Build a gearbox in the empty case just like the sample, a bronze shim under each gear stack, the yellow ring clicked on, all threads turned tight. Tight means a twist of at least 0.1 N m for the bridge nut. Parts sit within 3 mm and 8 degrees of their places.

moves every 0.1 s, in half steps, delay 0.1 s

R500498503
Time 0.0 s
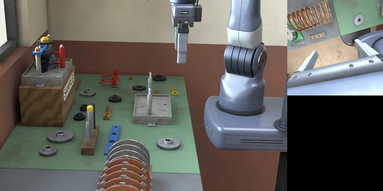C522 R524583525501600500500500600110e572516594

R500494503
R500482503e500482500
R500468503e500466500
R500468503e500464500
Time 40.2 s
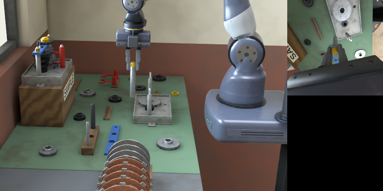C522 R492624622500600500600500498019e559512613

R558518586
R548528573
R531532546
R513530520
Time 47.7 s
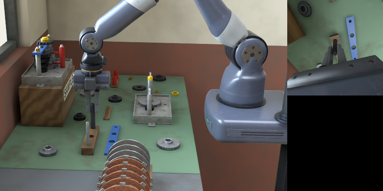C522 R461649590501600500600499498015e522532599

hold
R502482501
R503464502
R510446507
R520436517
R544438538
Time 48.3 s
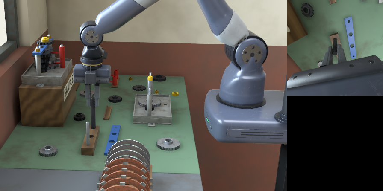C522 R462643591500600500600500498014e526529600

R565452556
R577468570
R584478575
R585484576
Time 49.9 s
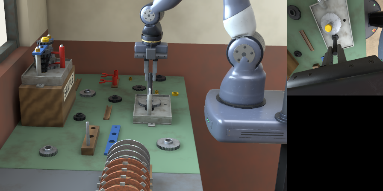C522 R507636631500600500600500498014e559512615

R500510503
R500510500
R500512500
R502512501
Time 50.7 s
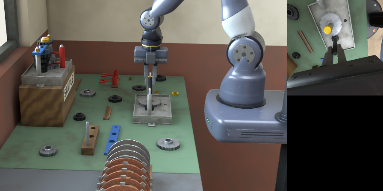C522 R507640631500600500600500498014e555513617

R500520500
R501528498
R501530498
R500524500
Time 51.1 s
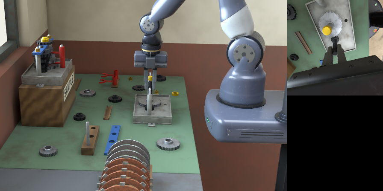C522 R507645631500600500600500498014e551514618

R502514501
R502506501
hold
hold
hold
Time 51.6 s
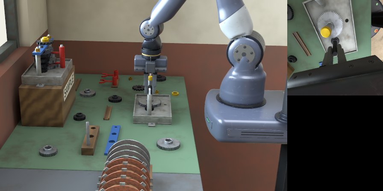C522 R507648631500600500600500498014e548516619

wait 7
R500500500500500500510
hold
hold
hold
hold
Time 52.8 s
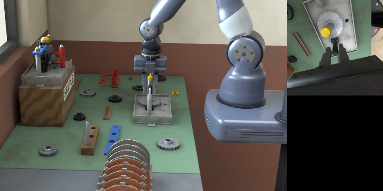C522 R507648631500600500600500498024e548516619

hold
R502484501
R500468500
R498452496
R492442487
R477448460
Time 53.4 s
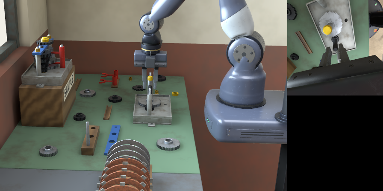C522 R507642631500600500600500498024e553514617

R459464434500500500503
R448482419
R442492411499500502503
R440500410
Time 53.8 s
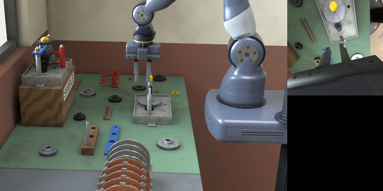C522 R499633618500600501600500498027e556512611

R441504408
R443508410
R443510410
R441512408497500500503
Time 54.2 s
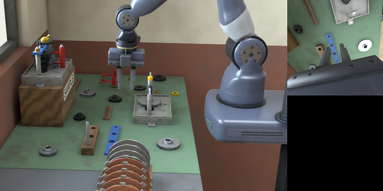C522 R486634598500600501600500498028e547516604

R440512410
R442512411
R443514410
R446516415
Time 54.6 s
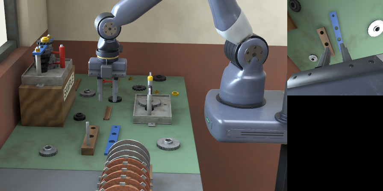C522 R473636578500600500600500498031e535523595

R452518424
R464516445
R478514469
R491508488
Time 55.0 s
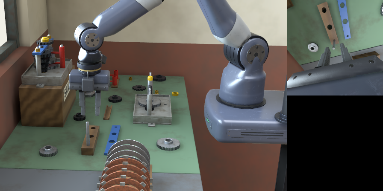C522 R462640562500600500600500498031e526531587

hold
R503498502
hold
hold
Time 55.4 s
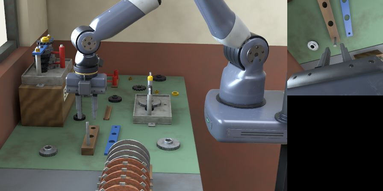C522 R461642560500600500600500498031e525533585

hold
hold
R502496504
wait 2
R502500501
hold
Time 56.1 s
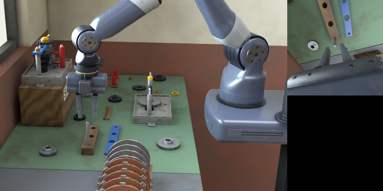C522 R461641560500600500600500498031e525532586

R502504501500500500496
R502512501
R500526503500500500492
R500540503
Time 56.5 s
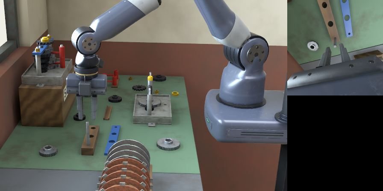C522 R461643560500600500600500498027e524533585

R502540501
R502530501
R502516501
hold
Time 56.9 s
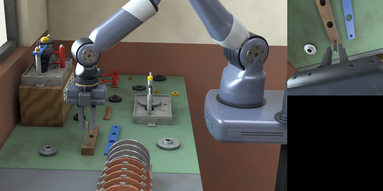C522 R461651560500600500600500498021e521537584

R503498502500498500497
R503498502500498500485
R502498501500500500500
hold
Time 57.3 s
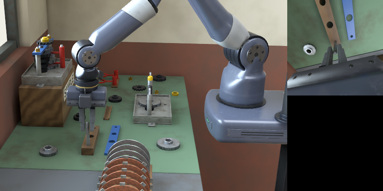C522 R461652560500600500600500499016e521537584

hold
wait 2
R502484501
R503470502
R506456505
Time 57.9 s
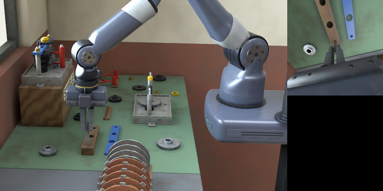C522 R461651560500600500600500499009e521537584

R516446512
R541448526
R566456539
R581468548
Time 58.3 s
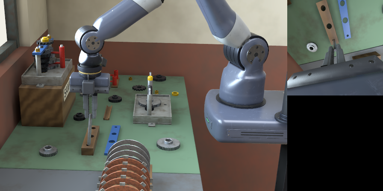C522 R465641563500600500600500499009e528530587

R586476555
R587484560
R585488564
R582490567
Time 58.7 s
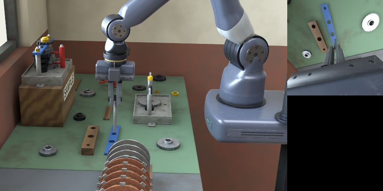C522 R483635574500600500600500499009e542519594

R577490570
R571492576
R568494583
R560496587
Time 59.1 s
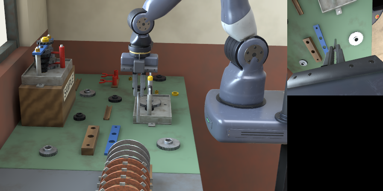C522 R500633589500600499600500499009e556512602

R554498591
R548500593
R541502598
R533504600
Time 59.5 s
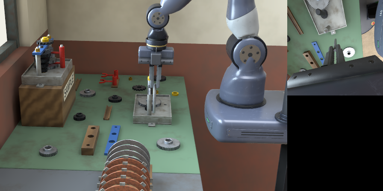C522 R512633609500600499600500498009e567510608

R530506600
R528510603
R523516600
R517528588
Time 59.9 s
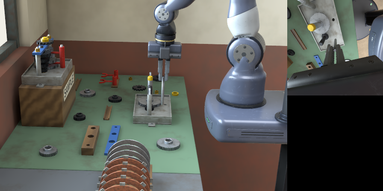C522 R518634627499600499600501498009e569510613

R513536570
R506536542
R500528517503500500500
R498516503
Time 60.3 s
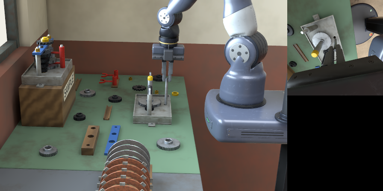C522 R522642644500600499600500498009e562512621

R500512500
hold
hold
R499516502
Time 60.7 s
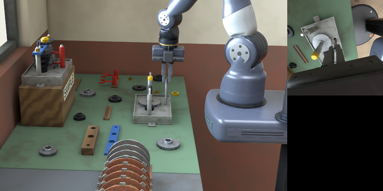C522 R522642645499600500600501498009e561512621

R498520503
R496524502
R497526500
R498526499
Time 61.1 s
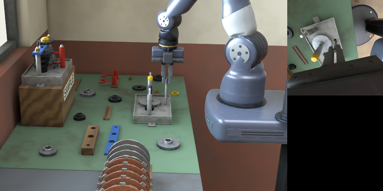C522 R522644646500600500600500498010e559512622

R497526498
R498524496
hold
hold
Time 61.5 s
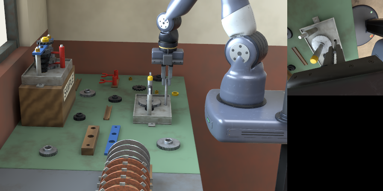C522 R522645646500600501600500498009e558513623

R498512499
R498506499
R497500498
R497494498
R498492499
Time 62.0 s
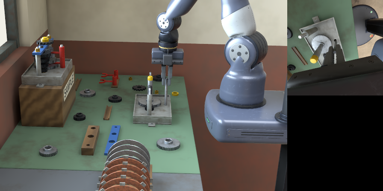C522 R522645646500600500600500498009e558513623

hold
hold
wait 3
R498502499
hold
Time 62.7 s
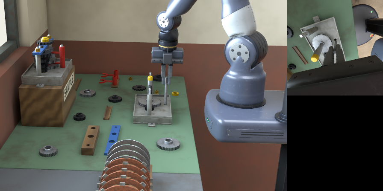C522 R522644645500600500600500498009e559513623

hold
hold
R500502500
R500506500
R500508500
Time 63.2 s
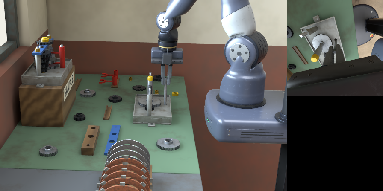C522 R521644645500600500600500498009e558513623

R500510500
R500516500
R500520500
R500522500
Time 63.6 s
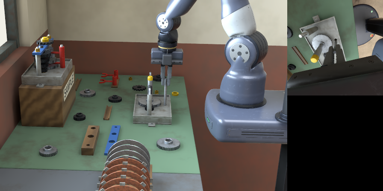C522 R521645645500600500600500498009e558513623

hold
R501520498
hold
R501518498
R501512498
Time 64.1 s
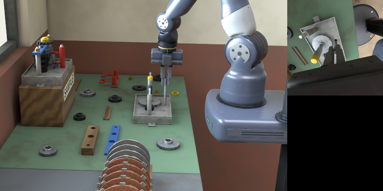C522 R521645646500600500600500498009e557513624

R501506498
R501498498
R501492498
hold
hold
